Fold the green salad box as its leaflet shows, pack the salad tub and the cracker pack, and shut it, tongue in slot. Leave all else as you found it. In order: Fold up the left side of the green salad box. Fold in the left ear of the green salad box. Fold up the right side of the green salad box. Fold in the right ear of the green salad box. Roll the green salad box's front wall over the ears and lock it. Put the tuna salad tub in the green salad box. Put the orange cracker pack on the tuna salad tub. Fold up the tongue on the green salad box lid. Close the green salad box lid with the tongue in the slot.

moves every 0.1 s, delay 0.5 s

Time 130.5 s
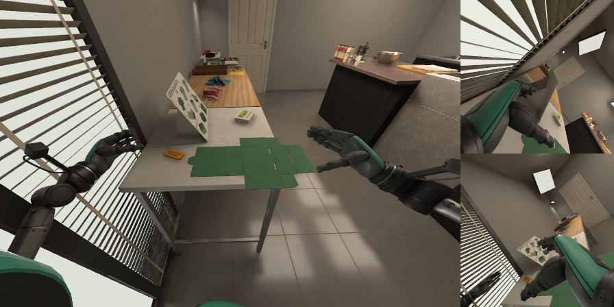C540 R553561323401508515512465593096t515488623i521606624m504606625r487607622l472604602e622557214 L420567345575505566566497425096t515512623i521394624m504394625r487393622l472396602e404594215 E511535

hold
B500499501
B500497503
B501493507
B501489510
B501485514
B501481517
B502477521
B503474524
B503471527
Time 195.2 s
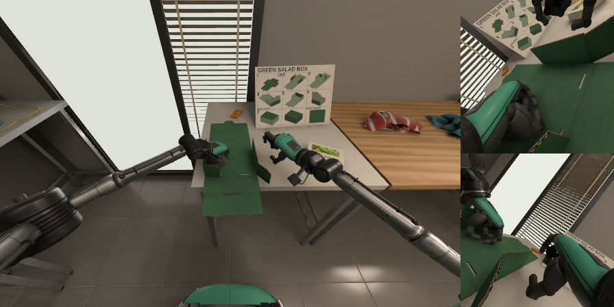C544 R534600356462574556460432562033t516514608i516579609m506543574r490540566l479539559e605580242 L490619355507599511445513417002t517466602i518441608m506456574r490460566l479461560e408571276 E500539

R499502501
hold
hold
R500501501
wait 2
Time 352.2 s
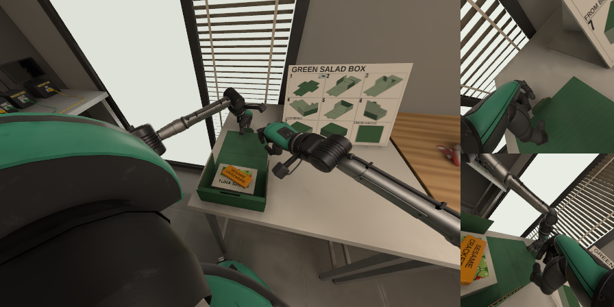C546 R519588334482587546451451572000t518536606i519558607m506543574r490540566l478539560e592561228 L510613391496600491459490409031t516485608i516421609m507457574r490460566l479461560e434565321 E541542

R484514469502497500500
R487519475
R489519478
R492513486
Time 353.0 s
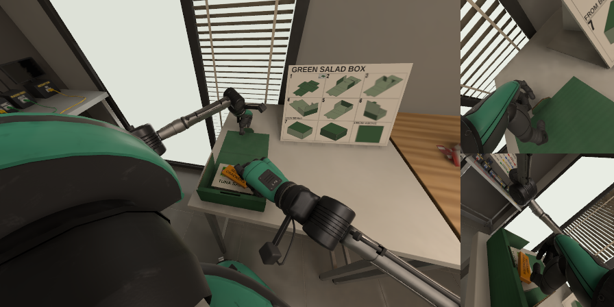C546 R502592304477582552440446559000t518536606i519558607m506543574r490540566l478539560e593575211 L510613391496600491459490409031t516485608i516421609m507457574r490460566l479461560e434565321 E541542

hold
R501498500499500500500 L502501501
R502497500 L503503502501500500500
R502497500499500500500 L505504503
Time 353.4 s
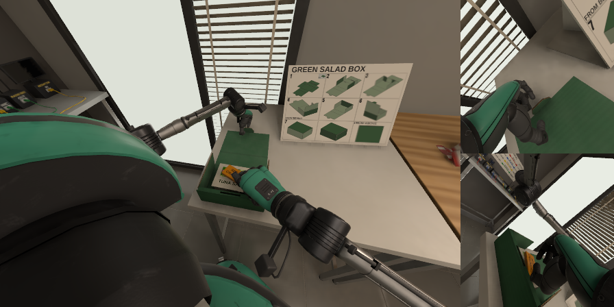C546 R501594303477582552440446559000t518536606i519558607m506543574r490540566l478539560e592577210 L510613391496600491459490409031t516485608i516421609m507457574r490460566l479461560e434565321 E541542

L505504503
hold
hold
hold
hold
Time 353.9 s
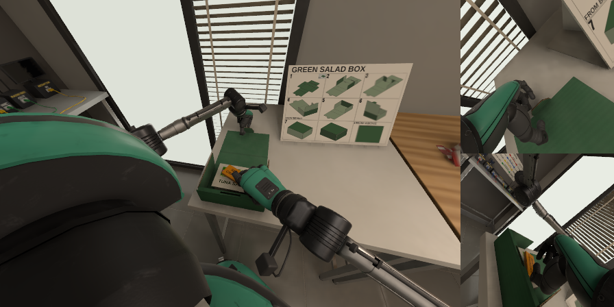C546 R502593303477583551440447559000t518536606i519558607m506543574r490540566l478539560e593576210 L511614392496600492459491409031t516485608i516421609m507457574r490460566l479461560e435566321 E541542

hold
L500499499
hold
hold
hold
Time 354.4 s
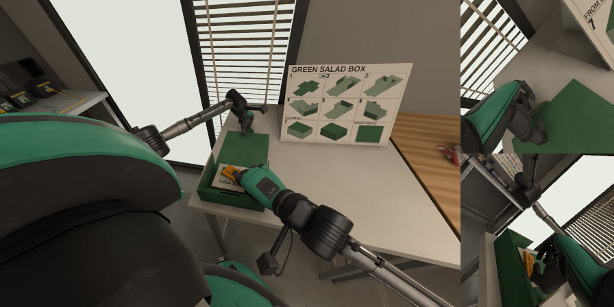C546 R502593303477583551440447560000t518536606i519558607m506543574r490540566l478539560e593575210 L512615392496600492459491409031t516485608i516421609m507457574r490460566l479461560e436566321 E541542

R500501500
R500503500
R500504500
R500504499
R500505499
R500505500
R500505500
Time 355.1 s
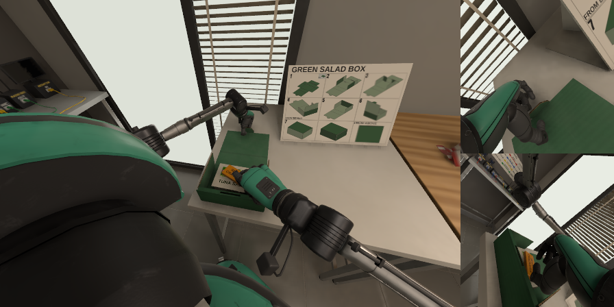C546 R502593303477583551440447560000t518536606i519558607m506543574r490540566l478539560e593576210 L512615392496600492459491409031t516485608i516421609m507457574r490460566l479461560e436566321 E541542

R500504500
R500500500
hold
hold
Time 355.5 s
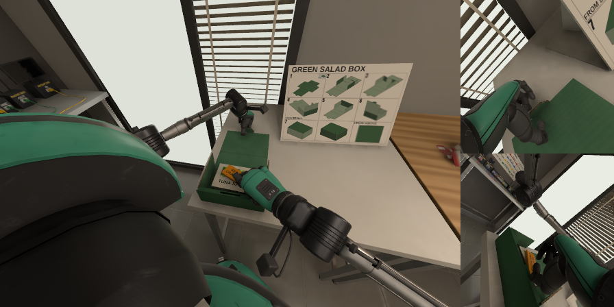C546 R502595303477583551440447560000t518536606i519558607m506543574r490540566l478539560e592577210 L512615392496600492459491409031t516485608i516421609m507457574r490460566l479461560e436566321 E541542

Rt500499501
hold
hold
hold
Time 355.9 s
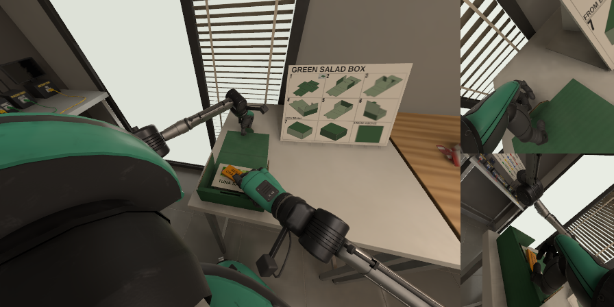C546 R502596303477583551440447560000t517536606i519558607m506543574r490540566l478539560e592577210 L512615392496600492459491409031t516485608i516421609m507457574r490460566l479461560e436566321 E541542

R500502500t500499500
R500504500
R500507500
R500508500
R500508501t501497501
R500508502t502496502
R500508502t502495503
Rt503494503
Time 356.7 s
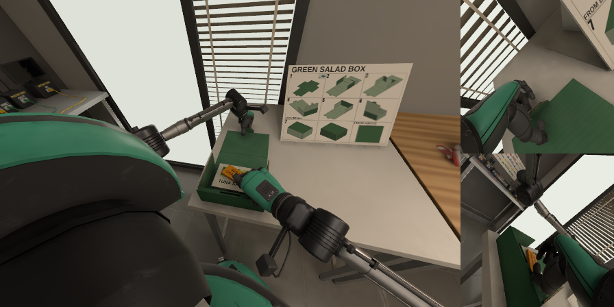C546 R502596303477583551440447559000t517536606i519558607m506543574r490540566l478539560e592577210 L512615392496600492459491409031t516485608i516421609m507457574r490460566l479461560e436566321 E541542

Rt503493503
Rt503493504
Rt503492504 Lt500499499i500501499
R500509502 Lt500496499i500505499
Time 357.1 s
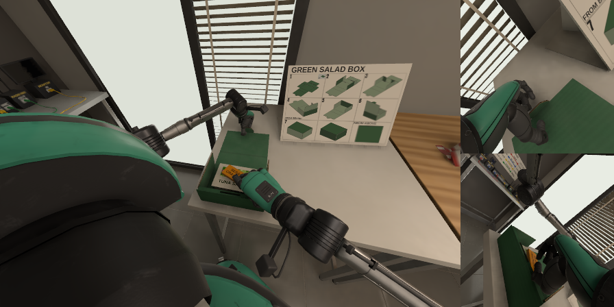C546 R502597303478583551439447559000t516538604i519558607m506543574r490540566l478539560e592577210 L512615392496600492459491409031t516485608i516421609m507457574r490460566l479461560e436566322 E541542

Rt504492504 Lt500496498
Rt504492504
Rt504491504 Lt501495500i501505500
Rt504491504 Lt501496500i501505500
R500510501 Li501505500
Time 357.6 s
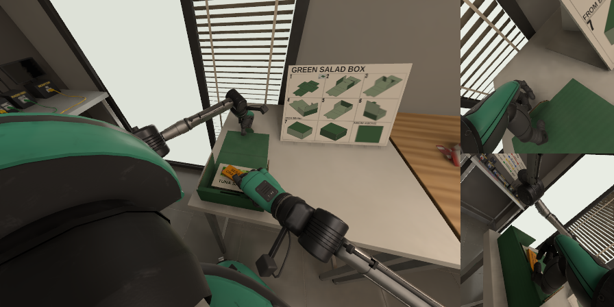C546 R502596303478583551439448559000t516537605i519558607m506543574r490540566l478539560e592577210 L512615392496600492459491409029t516484607i516423608m507457574r490460566l479461560e436566322 E541542

Rt504490504 Li500505500
Lt500499500i500505500
R500509501 Lt500497500i500505500
Rt504490503 Lt501496500i501505500
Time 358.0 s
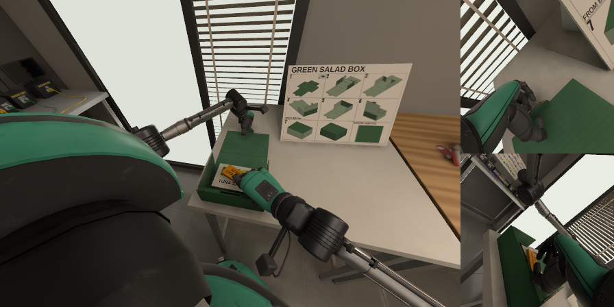C546 R502596303478583551439448559000t517537606i519558607m506543574r490540566l478539560e592576210 L512615392496600492459491409020t517478607i517429608m507457574r490460566l479461560e436566322 E541542

Lt501496500i501505500
Rt504490502 Lt501496500i501505500
Lt500496500i500505500
Rt504490502 Lt500496500i500505500
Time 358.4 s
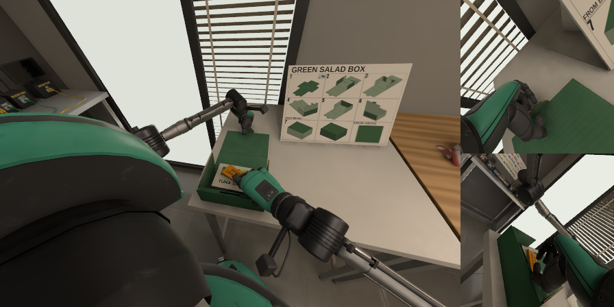C546 R502596303478584550439448559000t517537606i519558607m506543574r490540566l478539560e592576210 L512615392496600492459491409015t517476606i517435608m507457574r490460566l479461560e436566322 E541542

R501509501t504491502 Lt500496500i501505500
Rt504491501 Lt500496500i501505500
Lt500496500i501505500
Rt504490502 Lt500496500
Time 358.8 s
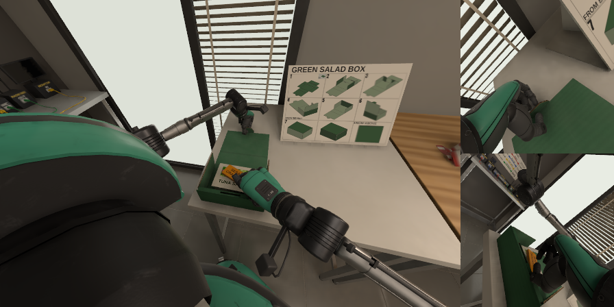C546 R502596303478583550439448559000t517536605i519558607m506543574r490540566l478539560e592576210 L512615392496600492459491409008t518471607i518440608m507457574r490460566l479461560e436566321 E541542

Lt500496499i500502499
Lt500500499
Lt500498498i500504497m500500499r500500499l500500499
Rt503491504 Lt500497498i501505497m500500497r500500497l501500497
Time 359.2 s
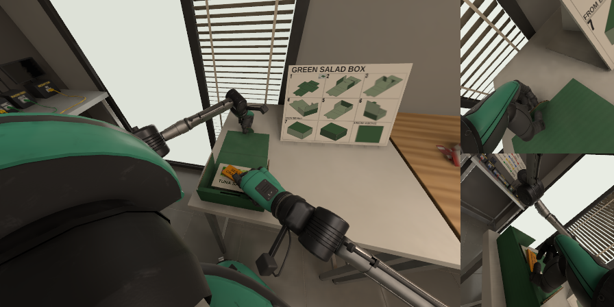C546 R502596303478583550439448559000t518536602i519558607m506543574r490540566l478539560e592576210 L512615392496600492459491409000t518466607i519447608m507457574r490460566l479461560e436566321 E541542

hold
Lt500496498i501505497m500500497r500500497l501500497
Lm500500497r500500497l501500497
R500509500 Lm500500497
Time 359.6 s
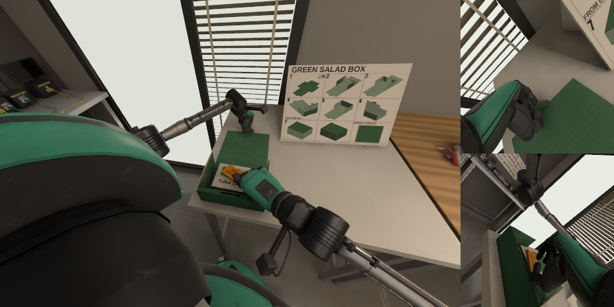C546 R502596303478583551439448559000t518536601i519558607m506543574r490540566l478539560e592576210 L512615392496600492459491409000t518465606i519449608m507457574r490460566l479461559e436566321 E541542

Rt502491503 Lm500500497r500500497l500500498
hold
Lm500500497r500499497l500499498
hold
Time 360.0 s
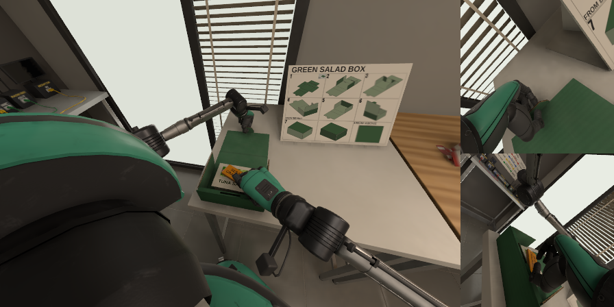C546 R502596303478583550439448559000t519536602i519558607m506543574r490540566l478539560e592576210 L512615392496600492459491409000t518464606i519449608m507457570r490460562l479461556e436566321 E541542

Lm500500497
Lm500499498r499499499l500499499
hold
hold
Lm500499499r500499499l500499499
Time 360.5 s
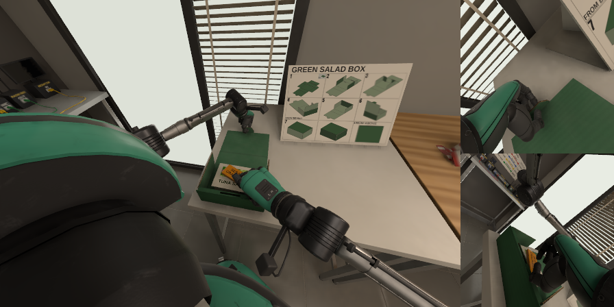C546 R502595303478583550439448559000t518536602i519558607m506543574r490540566l478539560e592576210 L512615392496600492459491409000t518464606i519449608m507457567r490460559l479461553e436566321 E541542

Rt502491503
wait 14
Rt502491503
hold
Rt501491504
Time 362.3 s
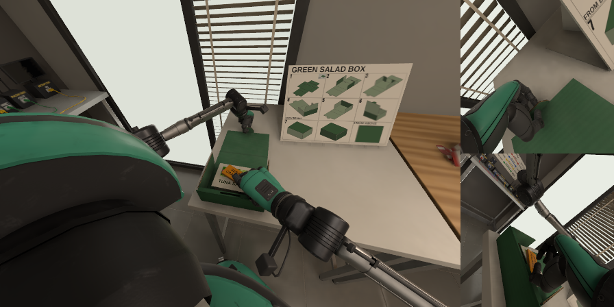C546 R501595303478583550439448559000t518535601i519558607m506543574r490540566l478539560e592576210 L512615392496600492459491409000t518464606i519449608m507455563r490458556l478458551e436566321 E541542

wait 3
Rt502491503
hold
hold
L500495499502500499500
L500489498504500498500
L499485497505499498500
L499483496506499497500
Rt503491503 L499481494507499497500
L499478492508499496500
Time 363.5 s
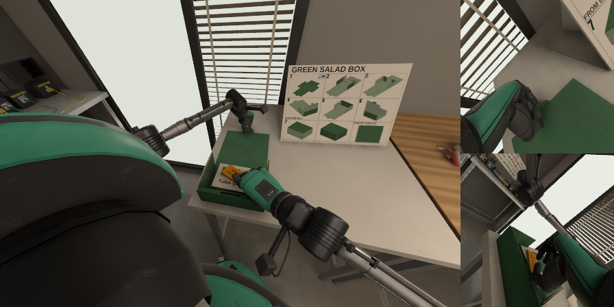C546 R501596303478583550439448559000t517536602i519558607m506543574r490540566l478539560e592576210 L512615392496600492459491409000t518464606i519449608m507455563r490458556l478458551e436566321 E541542

L499476490509499496500
L498474489510499496500
L498472487510499496500
L498471485511499496500
